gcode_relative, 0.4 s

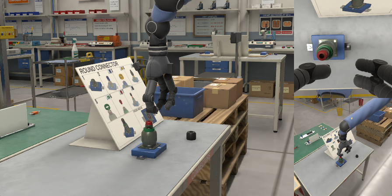R 692 -9 978, 0 -2 -100, 8 -100 2, 39, tips 0 -32 159, 15 30 160, -15 29 160. Camera 79 1022 1246, 53 -83 -19, -84 -54 -2

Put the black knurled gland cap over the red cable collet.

G91 G1 X-22.4 Y-87.5 Z-29.6 A1.2 B0.3 C19.2 S39.2
